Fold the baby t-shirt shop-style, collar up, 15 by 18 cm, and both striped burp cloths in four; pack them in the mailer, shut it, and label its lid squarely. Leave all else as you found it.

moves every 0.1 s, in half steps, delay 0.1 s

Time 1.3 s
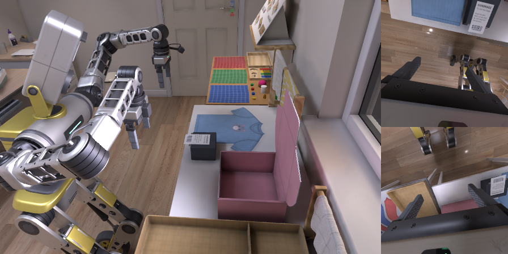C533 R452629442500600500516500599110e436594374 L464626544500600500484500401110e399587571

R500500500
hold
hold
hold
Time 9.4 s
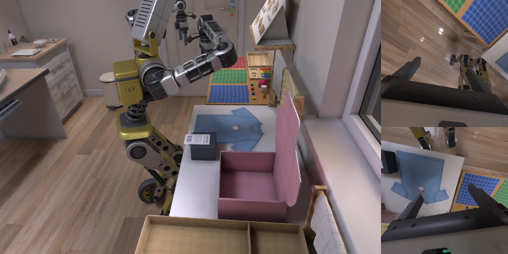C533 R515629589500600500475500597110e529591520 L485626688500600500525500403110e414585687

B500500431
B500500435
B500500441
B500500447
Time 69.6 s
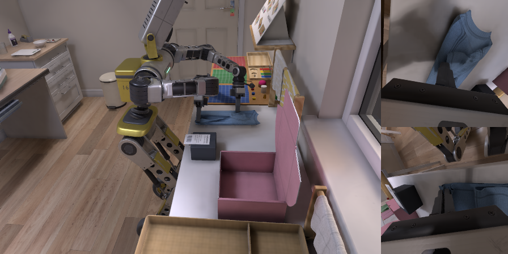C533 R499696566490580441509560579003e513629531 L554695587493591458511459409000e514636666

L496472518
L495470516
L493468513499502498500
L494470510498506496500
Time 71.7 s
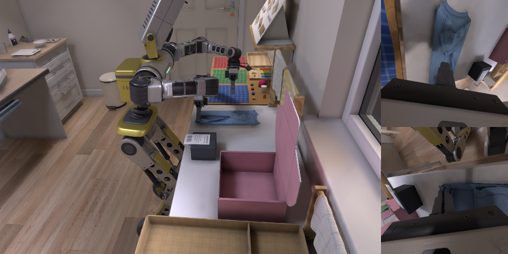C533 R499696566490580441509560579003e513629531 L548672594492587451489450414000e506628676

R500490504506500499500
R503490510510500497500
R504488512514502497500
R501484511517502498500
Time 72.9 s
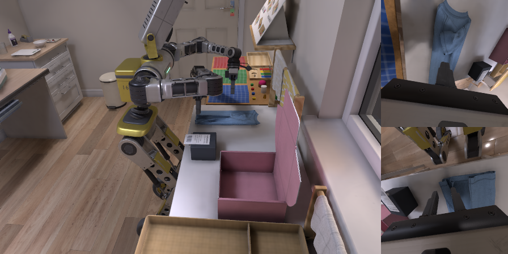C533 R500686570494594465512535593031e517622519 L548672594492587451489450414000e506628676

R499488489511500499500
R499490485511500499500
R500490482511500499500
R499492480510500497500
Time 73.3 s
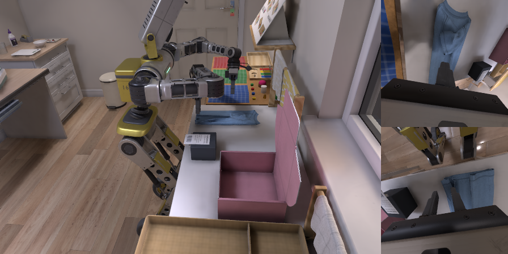C533 R500683567496596474513527596031e518621512 L548672594492587451489450414000e506628676

R498494479510500497500
R499494480508500498500
R499496485506500499500
R499498489504500500500
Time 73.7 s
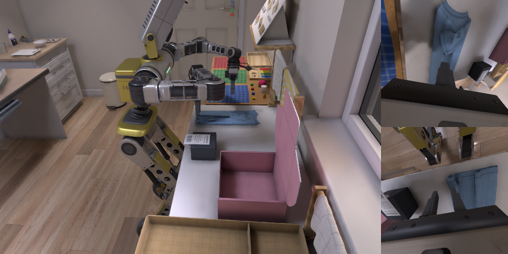C533 R499681562497598482513519597031e517620502 L548672594492587451489450414000e506628676

hold
hold
hold
R502500499500494500500
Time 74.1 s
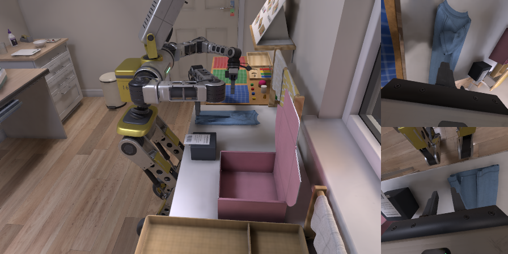C533 R499681561497599483513517598031e517620501 L548672594492587451489450414000e506628676

R501502497501488502500
R502502495503482501500
R502504495504476503500
R503504492504472503500
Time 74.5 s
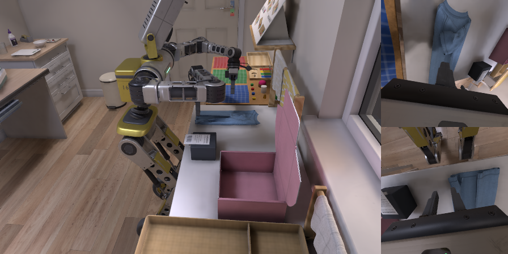C533 R500681561498599484502516599031e517620499 L548672594492587451489450414000e506628676

R503506492504468503500
R504506494504466504500
R502506495504466504500
R501508493505466502500
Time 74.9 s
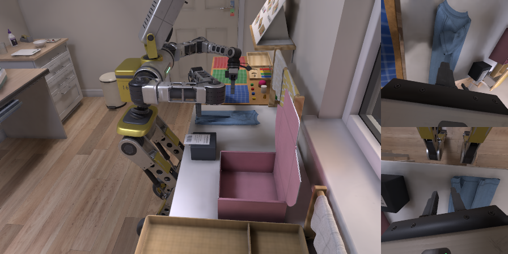C533 R500682559499599487481513597031e517621497 L548672594492587451489450414000e506628676

R501510493505464502503
R503510492504466504500
R503508492504466504500
R502508495504466503500
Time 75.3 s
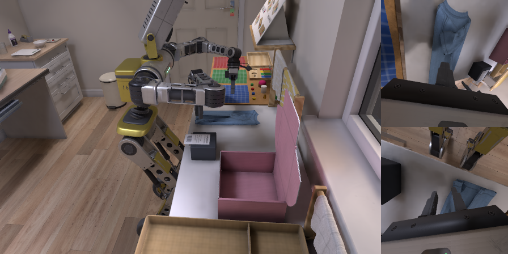C533 R501684558500600490455509589034e516621493 L548672594492587451489450414000e506628676

R502510495504466503500
R502510495504466503500
R502510495505466502500
R502512495505466502500
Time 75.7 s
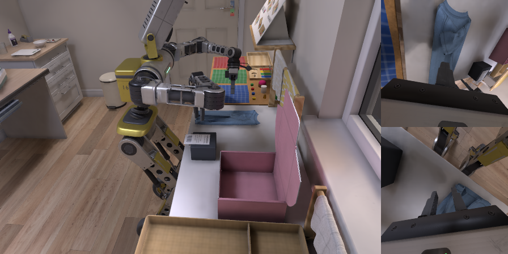C533 R501687556500600494431504572034e515623489 L548672594492587451489450414000e506628676

R501514493503464501500
R501514493503464501500
R504514494503466501500
R502516495503466501500
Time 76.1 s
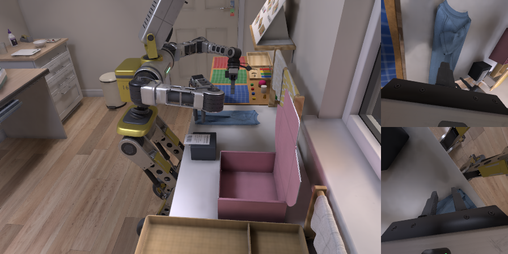C533 R501689555500600496416502554034e515623487 L548672594492587451489450414000e506628676

R502516495503466501500
R502516495503470501500
R501514497503474501500
R501510497502480499500
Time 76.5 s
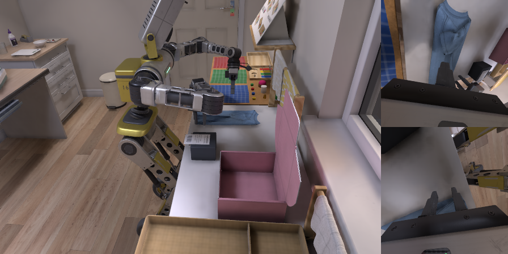C533 R502693554500600499405501531034e514624485 L548672594492587451489450414000e506628676

R501506497502486499500
hold
R500502500
R500500500500500500500
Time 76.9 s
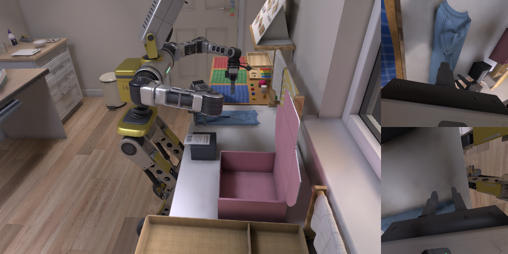C533 R502695553500600500402500520034e513625484 L548672594492587451489450414000e506628676

R500500500
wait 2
R501502502
R501502506
R502504513
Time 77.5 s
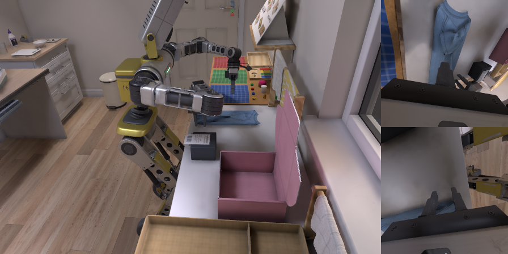C533 R502695554500600500402500520034e514625484 L548672594492587451489450414000e506628676

R501506515
R502506517
R503504519
R503502523
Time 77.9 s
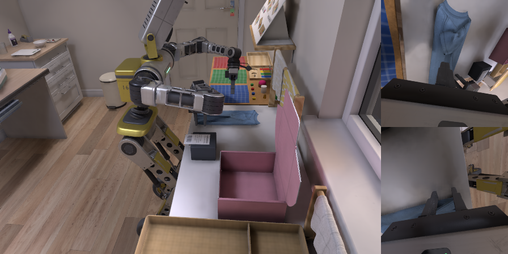C533 R502696558500600500402500520034e515626488 L548672594492587451489450414000e506628676

R503502523
R502502521
R504500521
R504500521
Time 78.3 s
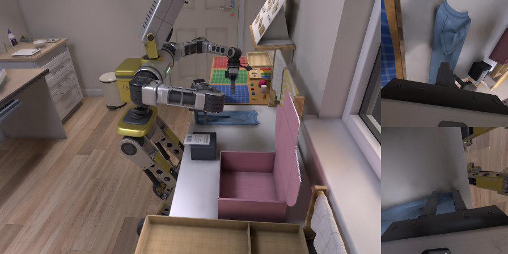C533 R503696562500600500402500520034e516627492 L548672594492587451489450414000e506628676

R504500521
R503500523
R503500523
R503500523
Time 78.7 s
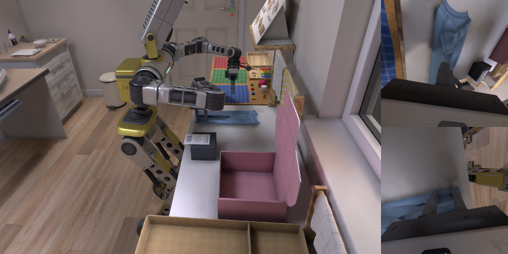C533 R504696568500600500402500520034e517627498 L548672594492587451489450414000e506628676

R504502522
R504502525
R504500525
R503500523
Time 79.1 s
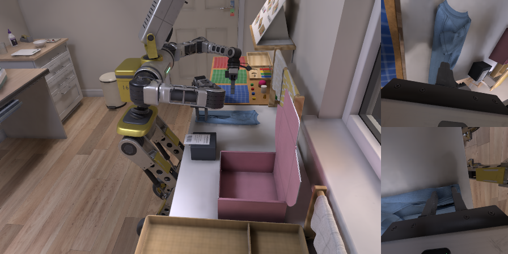C533 R505697573500600500402500520034e517628503 L548672594492587451489450414000e506628676

R502502521
R502500517
R502496513
R501490511
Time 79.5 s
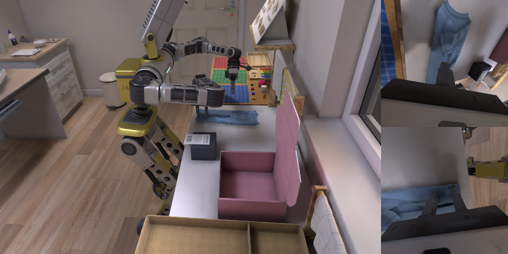C533 R505696577500600500402500520034e517628506 L548672594492587451489450414000e506628676

R500484509
R500478509
R499474507
R500474504
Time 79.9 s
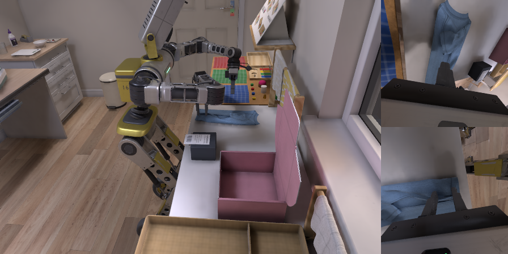C533 R505692579500600500402500520034e517626509 L548672594492587451489450414000e506628676

R499476503
R497478499
R496480497
R496480497
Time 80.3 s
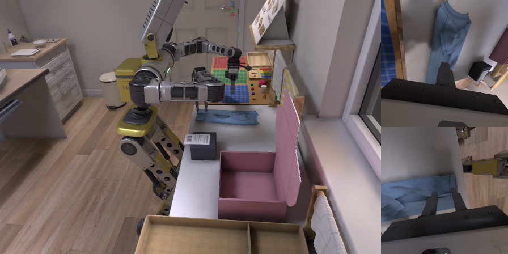C533 R505687579500600500402500520034e517624509 L548672594492587451489450414000e506628676

R494480496
R493480495
R495480494
R495482494
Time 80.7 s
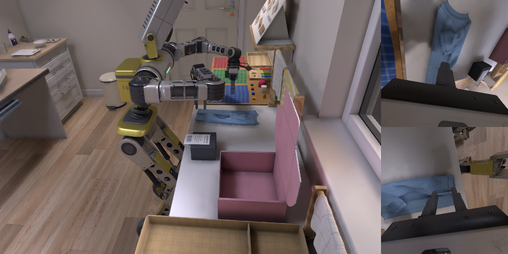C533 R503682578501600500402501520034e518621507 L548672594492587451489450414000e506628676

R494486492
R494490492
R497492495
hold
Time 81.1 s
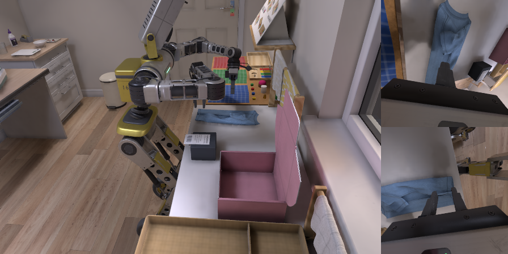C533 R502680576500600500402500520034e518620506 L548672594492587451489450414000e506628676

hold
hold
R499500494 L496500502501504497500
R498498487 L492500502504508496510
R497496481 L486500503507514492507
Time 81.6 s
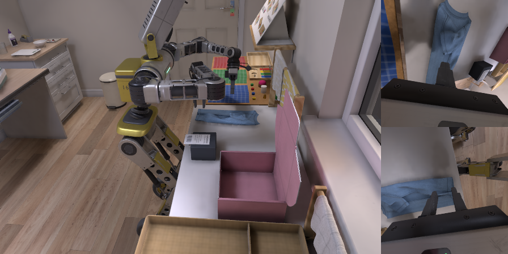C533 R502679575500600500402500520034e518619505 L547672594492588453486452414007e506628676

R496494475 L479500504508520489503
R498492470 L476500505510524488500
R498492465 L473502505512528487504
R497492463 L472502503512528487500
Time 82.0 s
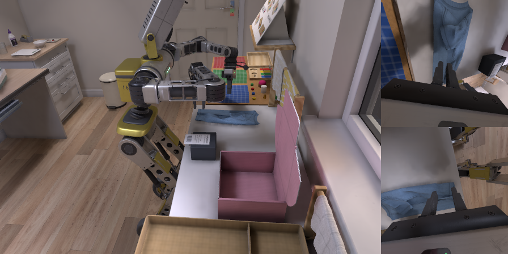C533 R501678569501600500402501520034e517619500 L543672595492591459469459414013e505627676

R497492463 L471502501512528487505
R500492464 L471500501511528486500e504490496
R500490464 L471500501511530486503e504488498
R500490464 L471500501512530487500
